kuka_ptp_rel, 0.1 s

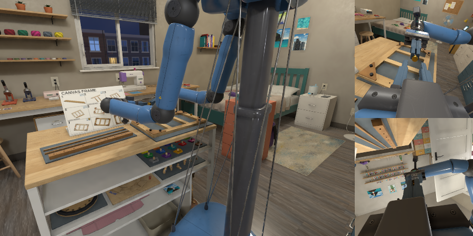R joints 2 7 87 80 -93 94, 479 -11 202, 0 98 -17, -100 0 1, 5. L joints 9 8 87 81 -100 -87, 482 61 209, 0 -98 -17, -100 0 0, 30. Torso joints 747. Base. Camera -332 766 472, 59 -75 -31, -79 -62 -1

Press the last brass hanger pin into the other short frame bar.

R: PTP_REL {A1 -0.02, A2 0.04, A3 -0.07, A4 -0.01, A5 0.02, A6 -0.01}
R: GRIP(0.0)
L: PTP_REL {A1 -1.04, A2 -0.18, A3 0.07, A4 -0.07, A5 1.04, A6 0.07}
